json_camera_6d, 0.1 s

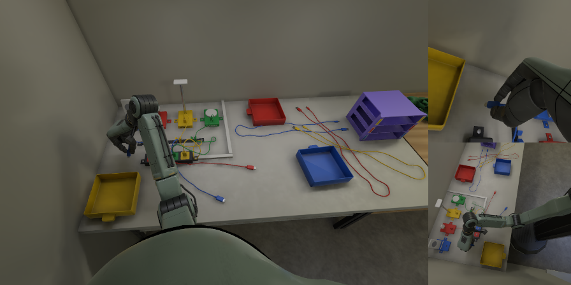R -345 29 802, -1 67 74, -97 -20 17, 2, tips 19 41 148, 22 69 151, 8 54 75, -13 51 68. Base. Head -17 51. Camera 721, 0 -62 -78
{"arm": {"position": [-0.345, 0.029, 0.802], "rotation": [-0.262, 0.714, -0.650, -0.965, -0.203, 0.166], "gripper": 0.002, "thumb": [0.019, 0.041, 0.148], "index": [0.022, 0.069, 0.151], "middle": [0.008, 0.054, 0.075], "ring": [-0.013, 0.051, 0.068]}, "base": [0.000, 0.000, 0.000], "head": [-0.298, 0.899]}

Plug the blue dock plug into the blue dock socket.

{"arm": {"position": [-0.373, -0.004, 0.825], "rotation": [-0.195, 0.797, -0.571, -0.981, -0.156, 0.117], "gripper": 0.000, "thumb": [0.021, 0.052, 0.145], "index": [0.024, 0.057, 0.146], "middle": [0.008, 0.054, 0.076], "ring": [-0.013, 0.051, 0.068]}, "base": [0.000, 0.000, 0.000], "head": [-0.295, 0.898]}
